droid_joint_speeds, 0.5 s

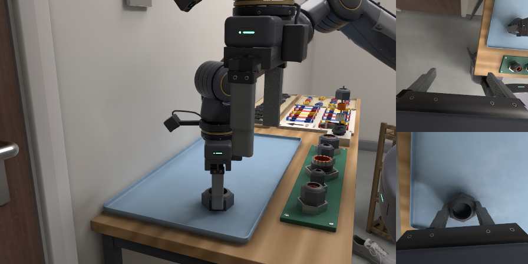R joints -40 74 6 57 -22 65 34, 473 197 844, 0 0 -100, 36 -93 0, 54. L joints -12 -1 -34 100 -20 75 -18, 341 413 1050, 0 0 -100, 0 -100 0, 110. Torso joints 490. Base. Camera 240 806 1164, 39 -88 -28, -91 -41 -1

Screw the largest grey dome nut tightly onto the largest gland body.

[-0.02, -0.07, 0.01, 0.01, 0.00, 0.06, -0.03, 0.60, 0.00, 0.00, 0.00, 0.00, 0.00, 0.00, 0.00, 0.00, 0.000, 0.000, 0.000, 0.000]
